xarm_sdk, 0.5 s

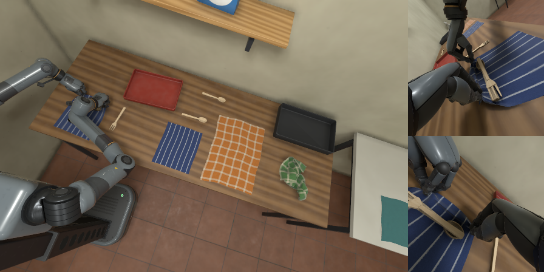R 598 -5 39, 1 0 -100, 100 -6 1, 0, tips 17 41 123, 24 49 125, 6 48 124, -14 43 56. L 624 140 38, 0 -3 -100, 4 100 -3, 0, tips 15 -38 125, 24 -49 125, 6 -47 124, -14 -43 56. Base. Camera 168 -585 1146, 35 -2 -94, 24 -96 11
right.set_servo_cartesian([598.5, -5.0, 39.0, 179.6, -0.2, 86.4])
right.set_gripper_position(0)
right.move_thumb(16.6, 41.0, 123.2)
right.move_index(23.7, 49.2, 124.5)
right.move_middle(5.6, 47.6, 124.4)
right.move_ring(-13.5, 42.5, 56.3)
left.set_servo_cartesian([624.4, 139.6, 38.4, -178.0, 0.0, 177.9])
left.set_gripper_position(0)
left.move_thumb(14.9, -38.2, 124.6)
left.move_index(23.7, -49.4, 124.6)
left.move_middle(5.6, -46.5, 124.4)
left.move_ring(-13.6, -42.8, 56.3)
base.move(0.0, 0.0, 0.0)

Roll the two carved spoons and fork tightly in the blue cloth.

right.set_servo_cartesian([598.3, -5.3, 39.0, 179.6, -0.2, 86.4])
right.move_thumb(19.7, 60.1, 115.5)
right.move_index(22.7, 38.2, 119.8)
right.move_middle(5.6, 38.8, 119.1)
right.move_ring(-13.4, 41.9, 56.7)
left.set_servo_cartesian([623.2, 140.2, 39.8, -178.0, 0.0, 177.9])
left.move_thumb(20.0, -68.5, 111.3)
left.move_index(22.7, -33.7, 117.7)
left.move_middle(5.6, -35.0, 117.4)
left.move_ring(-13.3, -42.1, 56.9)
